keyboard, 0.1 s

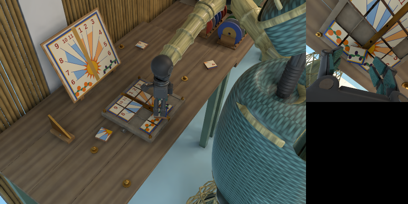R 37 1009 893, 0 100 0, 13 0 99, 82. Base. Camera 1095, 0 74 67, 100 0 0

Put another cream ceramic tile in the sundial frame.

> f7 x13
